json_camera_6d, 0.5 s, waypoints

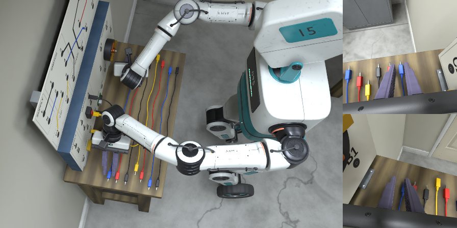R -166 -228 1595, -9 -40 91, 99 3 11, 22. L -231 213 1423, -15 80 58, -99 -17 -1, 22. Camera 1464, 7 -35 -93
{"right": {"position": [-0.166, -0.228, 1.595], "rotation": [0.071, -0.916, -0.396, 0.993, 0.030, 0.110], "gripper": 0.022}, "left": {"position": [-0.231, 0.213, 1.423], "rotation": [-0.086, 0.569, -0.818, -0.985, -0.169, -0.014], "gripper": 0.022}}

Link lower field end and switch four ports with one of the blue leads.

{"right": {"position": [-0.155, -0.227, 1.591], "rotation": [0.125, -0.937, -0.328, 0.987, 0.084, 0.137], "gripper": 0.022}, "left": {"position": [-0.231, 0.213, 1.423], "rotation": [-0.086, 0.569, -0.818, -0.985, -0.169, -0.014], "gripper": 0.022}}
